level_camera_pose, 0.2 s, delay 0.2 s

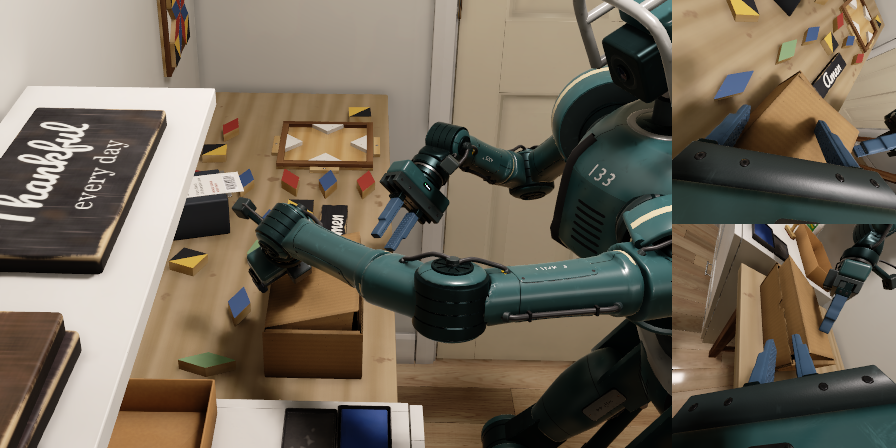R 82 865 1375, -52 47 -71, -66 -75 -1, 24. L -73 877 1306, -1 74 67, 82 -37 43, 90. Base. Camera 978, 0 52 85, 100 0 0
R521716594448547429434425499024 L482719576499574567582463543090 B500500500

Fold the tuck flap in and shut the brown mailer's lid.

R510715617440540430448415496024 L483722576482572567589483542090
